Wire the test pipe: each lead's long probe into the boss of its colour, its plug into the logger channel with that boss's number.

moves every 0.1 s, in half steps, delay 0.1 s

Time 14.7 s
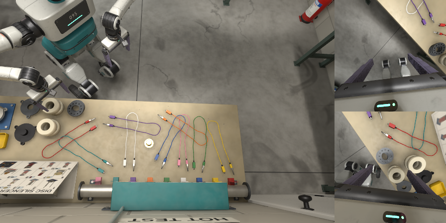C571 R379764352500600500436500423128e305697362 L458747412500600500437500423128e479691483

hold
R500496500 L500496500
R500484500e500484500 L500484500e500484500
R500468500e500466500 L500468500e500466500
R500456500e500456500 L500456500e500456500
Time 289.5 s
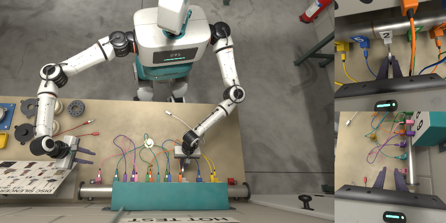C571 R436753277542590494485500401029e401700355 L550791269500591457400500500013e603720350

L499498496
hold
hold
L499498486
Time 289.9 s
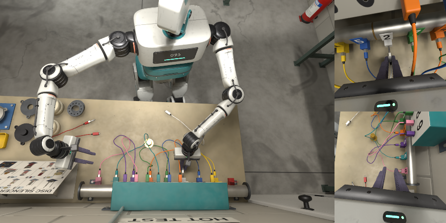C571 R436753277542590494485500401029e401701355 L550791267500591458400500500012e602720350

L499498476
L499498473
L500498467
L498498468
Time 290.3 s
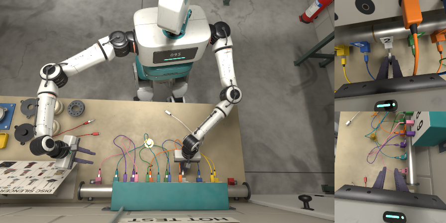C571 R436753277542590494485500401029e401700355 L550791264500591459400500500012e597719349

L501500466
L501500469
hold
hold
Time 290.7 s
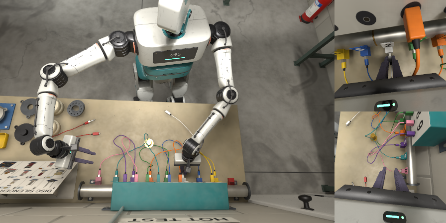C571 R436753277542590494485500401029e401701355 L550791261500591459400500500012e594719348

L500500480
L500500477
hold
hold
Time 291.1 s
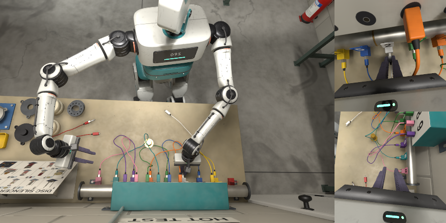C571 R436753278542590493485500401029e401700355 L550791261500591459400500500012e594719348

L501500484
L501500494
L499500498
L500500503
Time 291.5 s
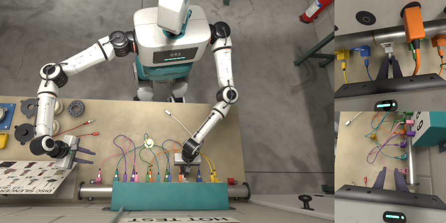C571 R436753277542590494485500401029e401701355 L550791261500591459400500500012e595719348

hold
hold
hold
L500498503500500500516
hold
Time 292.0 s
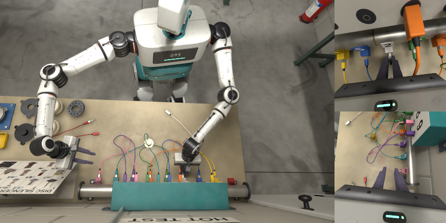C571 R436753277542590494485500401029e401700355 L550791261500591458400500500012e596720348

hold
hold
hold
hold
L499490506
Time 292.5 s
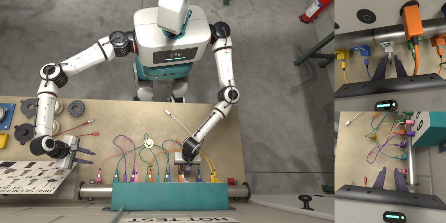C571 R436753277542590494485500401029e401700355 L550790261500591458400500500028e596720349

L501466517e523480500
L501450527e534472501
L500448533500502500500e539472505
L498460537500508500500
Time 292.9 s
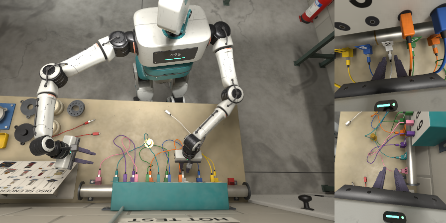C571 R436753277542590494485500401029e401700355 L550784265500590457400500500028e601716349

L496478541501516502500
L495494549503524500500
L495500555502532499500
L493504559500538500500
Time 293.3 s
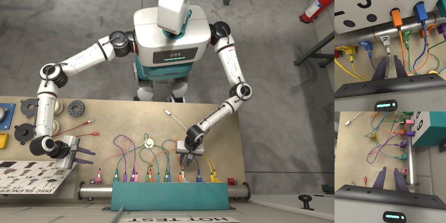C571 R436753277542590494485500401029e401700355 L549778276494591458401500515028e613714352

L492504562501538502500
L492504562501538502500
L493504559502538499500e541496524
L493504559502538499500e537492522
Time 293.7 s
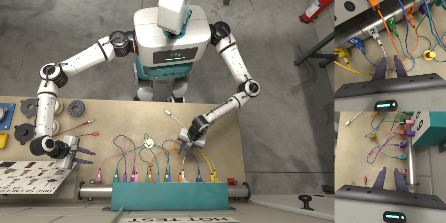C571 R436753277542590494485500401029e401700355 L548779289481590461410500543028e624715358

L494504561500538500500
L492504562500538500500
L492504562503538500500
L493504559503538500500
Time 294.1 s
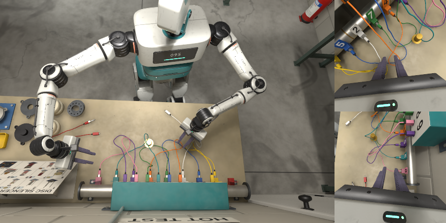C571 R436753277542590494485500401029e401700355 L547779301472590467423500564028e629715362

L493504559500538500500
L492504562500538500500
L492504562500538500500
L494504561502538499500
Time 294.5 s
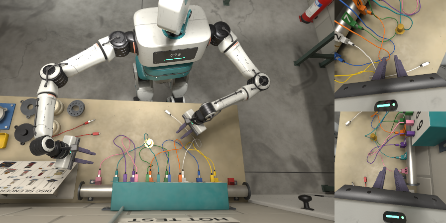C571 R436753277542590494485500401029e401700355 L545780314464590477445500584028e635715366

L494504561502538499500
L491504560501538502500e510494510
L492504562501538502500
L494502561500538500500
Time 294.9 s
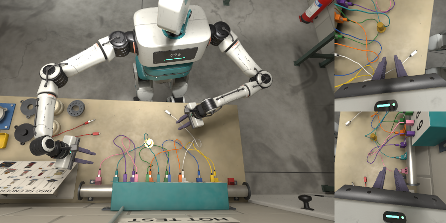C571 R436753277542590494485500401029e401700355 L543781330458590490475500597028e639715370

L494502561502538499500
L493504559502538499500
L493504556500536500500
L490510549500530500500
